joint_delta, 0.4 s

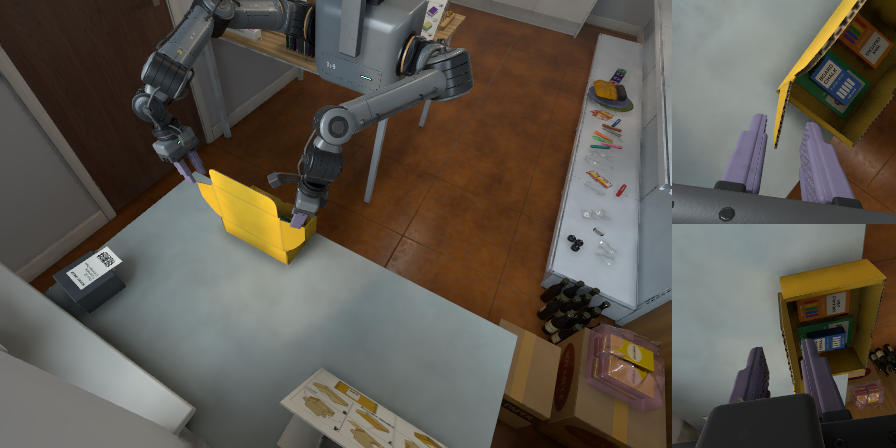R joints 111 13 -129 48 -65 53 -138, 663 -170 1007, -2 31 -95, -100 1 3, 30. L joints 117 23 -125 72 -55 36 -97, 641 151 1007, 11 -27 -96, -90 -44 2, 30. Torso joints 346. Base. Camera 1099 476 1705, -56 -26 -79, -49 87 6

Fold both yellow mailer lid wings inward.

R499499500500501500500500 L500503501502502496502500 B500500500
